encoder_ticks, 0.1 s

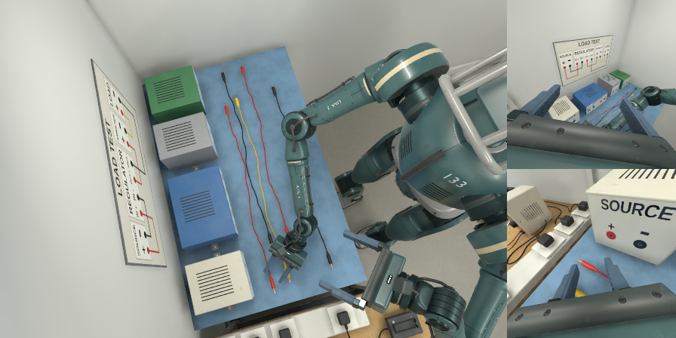R joints 58 12 -101 75 -1 -38 -98, 555 69 49, 71 42 -57, 52 -86 2, 47. L joints 49 40 -14 134 -107 74 4, 425 100 495, 58 -75 -30, -81 -56 -18, 110. Torso joints 484. Base. Camera 560 69 1291, -7 -27 -96, -90 43 -5
2704,2181,903,2904,2033,1611,938,47,2606,2506,1887,3576,835,2888,2097,110,484,0,0,2048

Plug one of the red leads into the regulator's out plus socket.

2697,2155,904,2861,2030,1627,939,43,2605,2506,1888,3576,836,2887,2096,110,484,0,0,2048
